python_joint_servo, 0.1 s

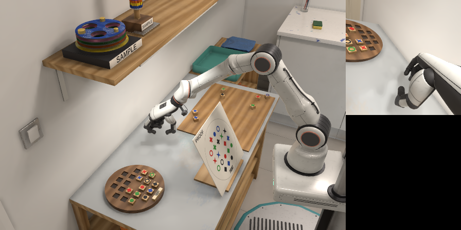R joints 17 35 96 42 25 -74, 739 -118 846, 1 0 -100, 98 18 1, 27, tips 24 33 155, 23 100 156, 9 61 105, -14 58 93, -30 55 84. Torso joints 485. Base. Camera 368 1174 1971, 18 -78 -60, -98 -22 -2
arm.servo_j([0.288, 0.608, 1.671, 0.728, 0.438, -1.299])
arm.gripper.move(0.027)
arm.move_thumb(0.024, 0.033, 0.155)
arm.move_index(0.023, 0.100, 0.156)
arm.move_middle(0.009, 0.061, 0.105)
arm.move_ring(-0.014, 0.058, 0.093)
arm.move_little(-0.030, 0.055, 0.084)
torso.move(0.485)
base.move(0.000, 0.000, 0.000)

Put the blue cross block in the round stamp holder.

arm.servo_j([0.411, 0.622, 1.647, 0.744, 0.587, -1.554])
arm.move_thumb(0.023, 0.033, 0.155)
arm.move_middle(0.008, 0.061, 0.105)
arm.move_ring(-0.014, 0.058, 0.094)
